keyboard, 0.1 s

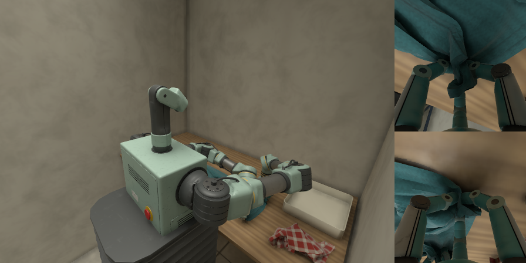R 379 718 833, 0 100 0, 44 0 -90, 2, tips 0 -11 143, 7 3 142, -8 4 142. L 238 717 714, 0 100 0, 90 0 43, 5, tips 0 12 144, 8 -6 142, -7 -5 142. Base. Camera 1531, 1 36 93, 100 -2 0

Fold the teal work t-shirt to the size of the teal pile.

R> r2 z13 L> r1 z7
